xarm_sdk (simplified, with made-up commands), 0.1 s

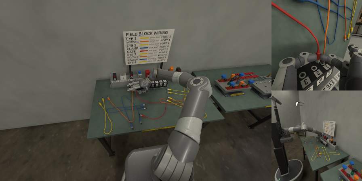R 712 42 44, 4 61 -79, 0 80 61, 7, tips 0 -12 158, 30 107 170, 0 19 159, -30 106 170. Base. Head -8 47. Camera 19 146 816, 67 -9 -73, -14 -99 0
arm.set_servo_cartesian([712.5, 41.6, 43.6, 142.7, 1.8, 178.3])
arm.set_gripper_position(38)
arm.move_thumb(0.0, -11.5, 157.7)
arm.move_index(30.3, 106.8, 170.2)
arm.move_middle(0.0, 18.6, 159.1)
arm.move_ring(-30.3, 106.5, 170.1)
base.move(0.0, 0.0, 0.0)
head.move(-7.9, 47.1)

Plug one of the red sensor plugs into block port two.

arm.set_servo_cartesian([720.5, 41.8, 36.4, 142.1, 2.4, 178.3])
arm.set_gripper_position(0)
arm.move_thumb(0.0, -2.0, 151.7)
arm.move_index(30.3, 104.3, 171.9)
arm.move_middle(0.0, 3.6, 151.1)
arm.move_ring(-30.3, 104.7, 171.3)
